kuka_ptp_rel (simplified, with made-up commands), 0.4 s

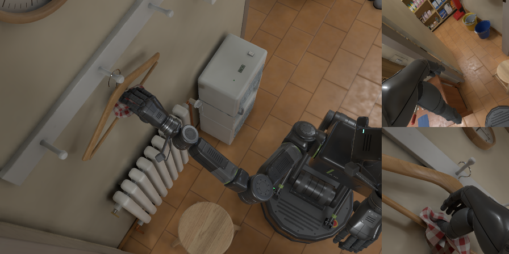R joints 118 7 65 80 6 -4 -110, 369 -766 1374, 0 -98 -18, 0 -18 98, 21, tips 15 30 124, 21 67 126, 4 66 125, -13 63 122, -29 67 109. L joints 169 -9 -103 28 126 -115 41, 360 -27 1393, -9 0 -100, -100 0 9, 96, tips 15 12 123, 21 -106 124, 4 -106 125, -13 -107 122, -28 -104 102. Torso joints 191. Camera 661 -285 2447, -28 -22 -93, -52 85 -5

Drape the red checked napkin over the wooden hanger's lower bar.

R: PTP_REL {A1 1.38, A2 -0.56, A3 0.82, A4 -0.24, A5 -1.13, A6 0.28, A7 -0.80}
R: GRIP(34.3)
R: SET_thumb({thumb_x 0.1, thumb_y -3.5, thumb_z 0.1})
R: SET_ring({ring_x -0.3, ring_y 1.9, ring_z 0.2})
R: SET_little({little_x 0.7, little_y 2.5, little_z 0.1})
L: PTP_REL {A1 -0.03, A2 -0.14, A3 -0.02, A4 -0.19, A5 -0.02, A6 -0.04, A7 -0.06}
